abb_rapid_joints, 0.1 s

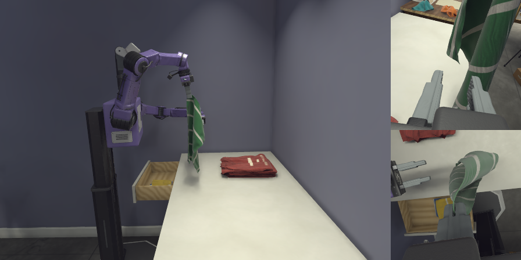R joints 164 19 51 95 0 -93 85, 429 -46 1338, 19 11 -98, -12 -98 -13, 2. L joints 66 55 110 101 -18 -62 -58, 497 62 1134, -6 -96 -27, -100 6 0, 34. Torso joints 836. Base. Camera 282 -1547 1456, 11 97 -21, 99 -12 -3
T_ROB_R: MoveAbsJ [164.3,18.6,51.2,95.1,-0.4,-92.5,85.4], vmax, fine, tool0;
T_ROB_R: g_MoveTo 1.9;
T_ROB_L: MoveAbsJ [65.7,55.3,110.2,101.0,-18.2,-62.5,-57.6], vmax, fine, tool0;
T_ROB_L: g_MoveTo 33.8;
Set_torso [836.4];
Set_base [0.0,0.0,0.0];

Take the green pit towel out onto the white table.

T_ROB_R: MoveAbsJ [164.3,18.5,51.2,95.0,-0.4,-92.6,85.4], vmax, fine, tool0;
T_ROB_R: g_MoveTo 0.0;
T_ROB_L: MoveAbsJ [66.2,50.5,108.5,100.6,-22.3,-58.5,-57.0], vmax, fine, tool0;
